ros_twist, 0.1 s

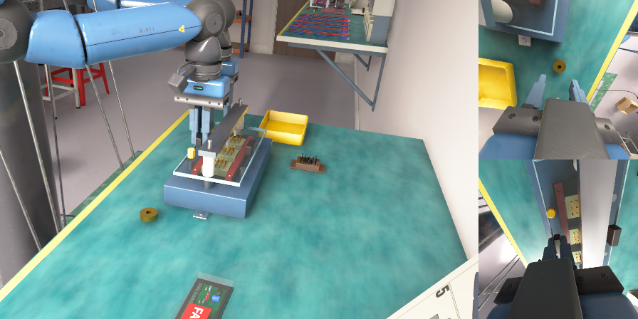R 313 31 79, 0 0 -100, 100 3 0, 11. L 275 234 63, 0 0 -100, -100 -3 0, 48. Base. Camera 565 -693 425, -21 87 -45, 96 26 6

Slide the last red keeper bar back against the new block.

right_twist: {linear: {x: 0.000, y: 0.001, z: -0.020}, angular: {x: -0.01, y: 0.06, z: 0.01}}
right_gripper: {position: 0.029}
left_twist: {linear: {x: 0.000, y: 0.000, z: 0.000}, angular: {x: 0.00, y: 0.00, z: 0.00}}
left_gripper: {position: 0.048}
cmd_vel: {linear: {x: 0.000, y: 0.000}, angular: {z: 0.00}}
